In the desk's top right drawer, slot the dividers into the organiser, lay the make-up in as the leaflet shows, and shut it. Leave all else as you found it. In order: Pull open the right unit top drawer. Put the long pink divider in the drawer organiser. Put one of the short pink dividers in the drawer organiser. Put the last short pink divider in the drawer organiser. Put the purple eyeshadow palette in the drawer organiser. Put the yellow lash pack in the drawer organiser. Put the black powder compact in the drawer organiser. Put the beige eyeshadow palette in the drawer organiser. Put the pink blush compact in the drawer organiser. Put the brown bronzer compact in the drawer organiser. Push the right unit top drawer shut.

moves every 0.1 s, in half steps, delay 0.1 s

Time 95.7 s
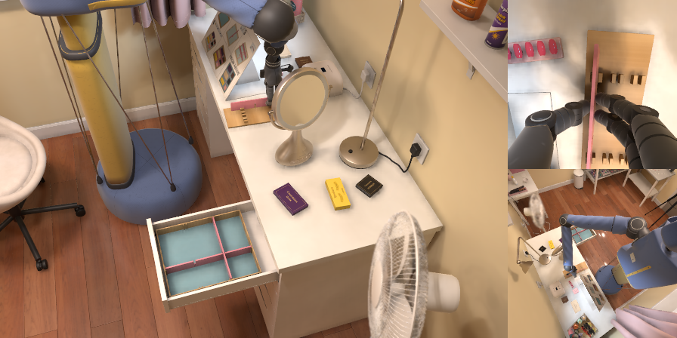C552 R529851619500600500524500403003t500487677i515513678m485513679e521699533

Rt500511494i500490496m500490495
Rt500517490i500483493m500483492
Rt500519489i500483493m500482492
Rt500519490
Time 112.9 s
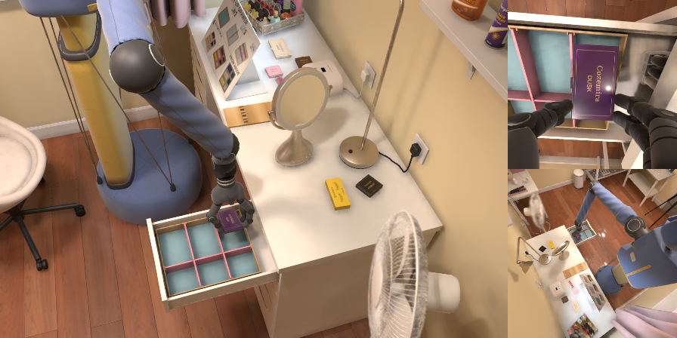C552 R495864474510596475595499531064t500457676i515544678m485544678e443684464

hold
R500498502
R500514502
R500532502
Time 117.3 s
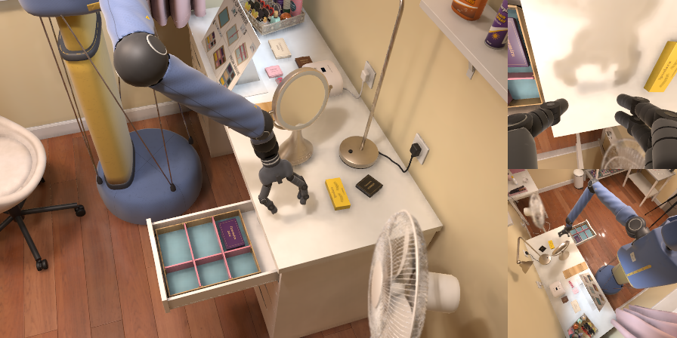C552 R545840482533592479592474530076t500450677i515549678m485549678e448680465

R605472524521504519500
R603470522524504523500
R603468522526502524500e616524566
R594472519526500524500
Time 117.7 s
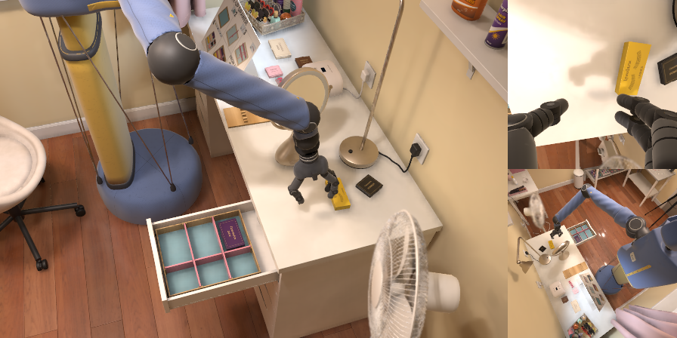C552 R567836487519598494596483523076t500450677i515549678m485549678e465685473

R575484514522500521500
R556496511517500519500
R550502510517500518500
R536514510514502512500
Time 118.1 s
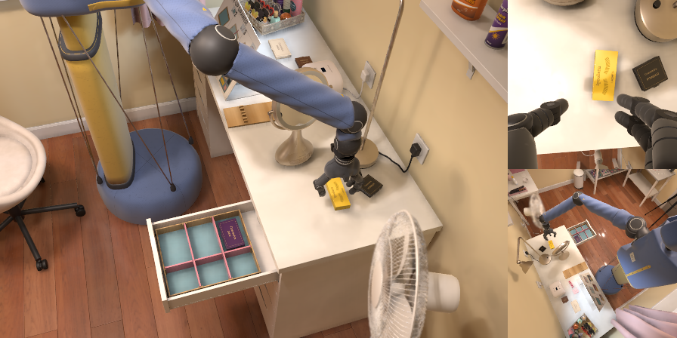C552 R584833491502599512598495522076t500450677i515549678m485549678e487690488

R520528509509502507500
R505522505503500504500
R498506502
hold
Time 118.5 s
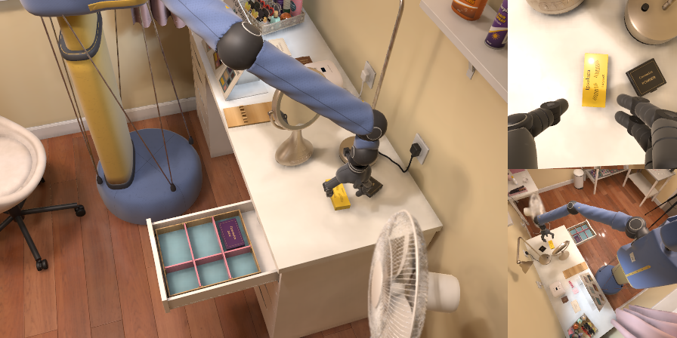C552 R590838492496598520598500521076t500450677i515549678m485549678e500698503

hold
R497516507t500503500i500497500m500497500
R497536509
R496548511t500511499i500492500m500492500
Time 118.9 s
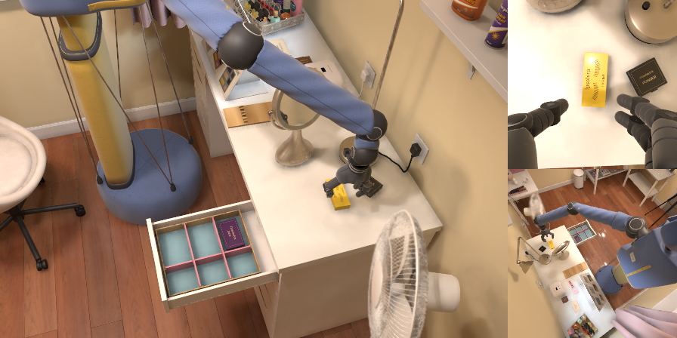C552 R590839492496598519598500521076t500450677i515548678m485549678e501699504

R495548509t500503500i500498500m500497500
R495540509t500510498i500492499m500492499
R495530505t500496500i500502500m500502500
R494522503t500496500
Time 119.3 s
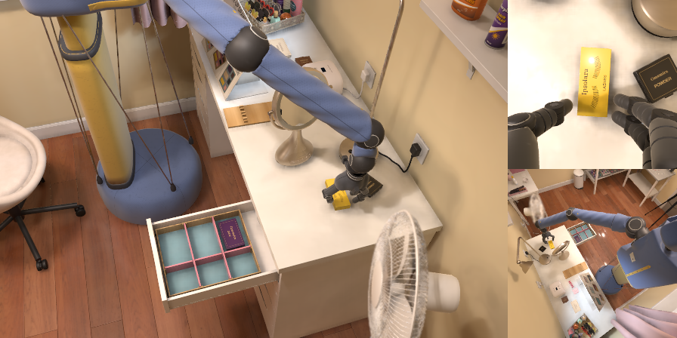C552 R591851494495598520598500521062t500457676i515543678m485543678e504707512

R492518503e519534545
R493510505
hold
hold
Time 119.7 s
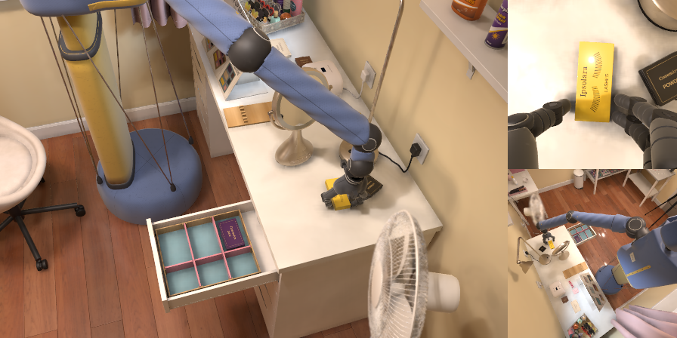C552 R591855494496598519598500521068t500454676i515545678m485544678e506711516

hold
Rt500508500i500492500m500492500
Rt500512500i500488500m500488500
Rt500512500i500488500
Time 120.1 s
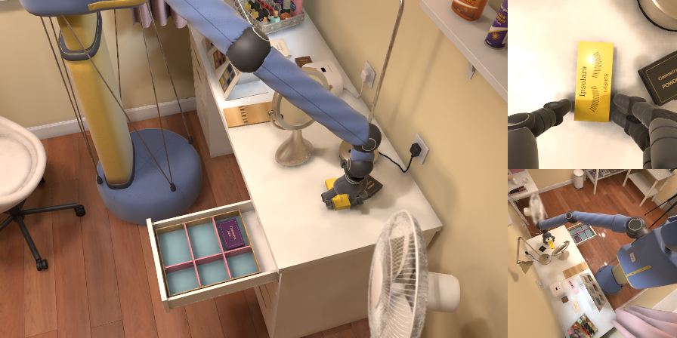C552 R591855494496598519598499521061t500457676i515542678m485542678e505711516

Rt500503500i500498500m500497500
Rt500510498i500493499m500493499
Rt500518495i500487497m500486497
Rt500521493i500483496m500483496
Rt500522493i500481495m500480495
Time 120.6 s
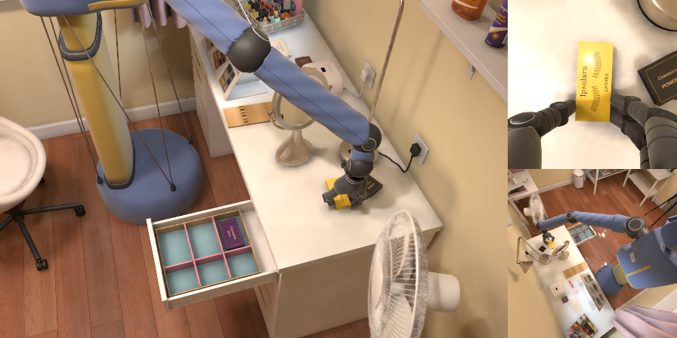C552 R591855494496598519598499521049t500465676i515536678m485537678e505711516

Ri500481495
hold
Rm500481496
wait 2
R486480502500486498500
R480464501497474494500
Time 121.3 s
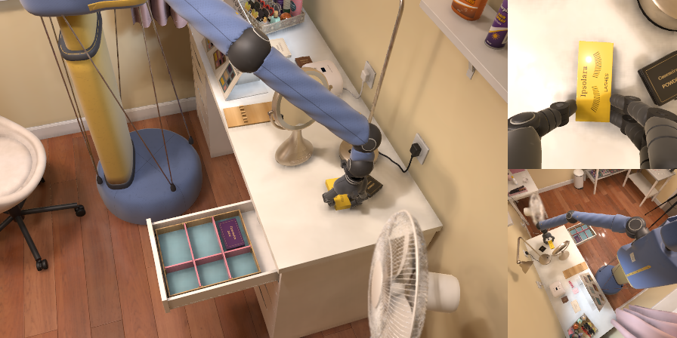C552 R591855494496598519597499522047t500465676i515536678m485536677e505711516

R469456499494468491500
R462456500492466487500e447462423
R457456499490464485500e437464425
R449458500487464484500
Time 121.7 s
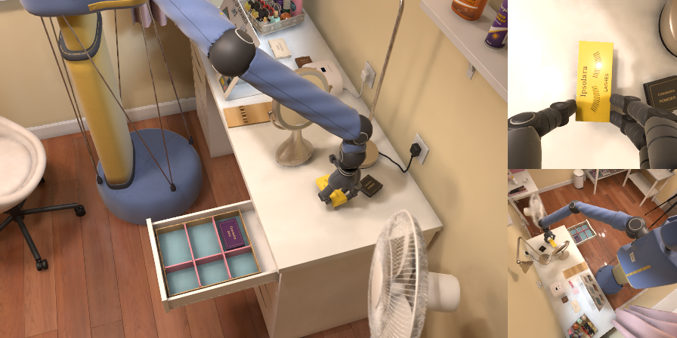C552 R585846493500599513589494546047t500465676i515536678m485536678e495700498

R441460499485462484500
R429464497481460483500
R418466495477456481500
R408470495475456482500
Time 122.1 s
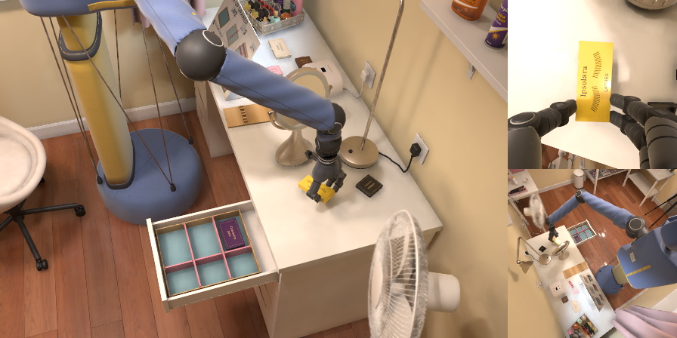C552 R572839492511599500570492571047t500465676i515536678m485536678e477688481

R404476493473454484500
R404482493474454488500
R408486493472454492500
R407490491473452496500
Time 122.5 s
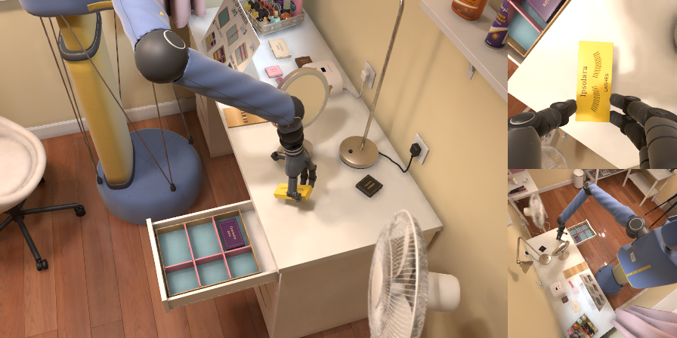C552 R552834490524596486541503591047t500465676i515536678m485536678e457680468

R405492491474452500500
R405496489474452504500
R407500489475452508500
R409504488475452510500
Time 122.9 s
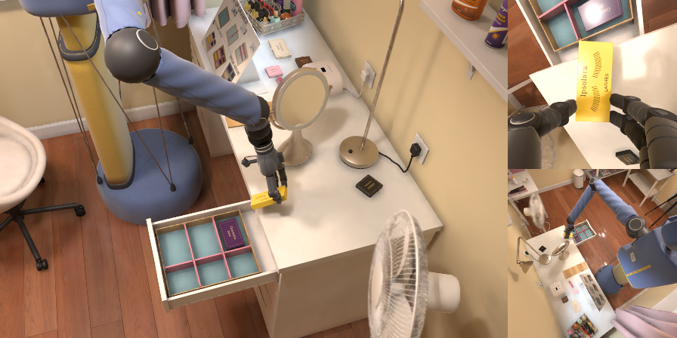C552 R532834487530592477505523597047t500465676i515536678m485536678e442675462

R411508490478452514500
R409512488480452517500
R411512490482452517500
R409514488483450521500
